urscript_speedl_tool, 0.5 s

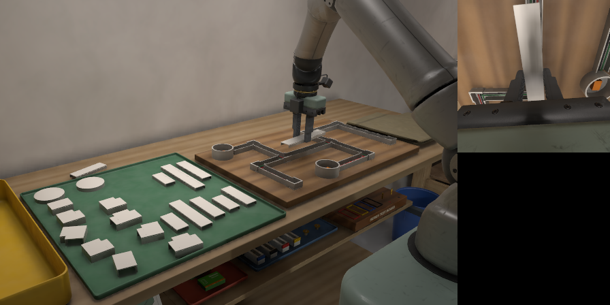R 211 398 1140, 0 100 0, 67 0 -74, 29. Camera 477, 0 37 93, 100 -1 0

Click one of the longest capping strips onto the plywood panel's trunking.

speedl(in_tool([0.033, 0.005, 0.024, 0.00, 0.00, 0.09]), a=5)
rq_move(207)
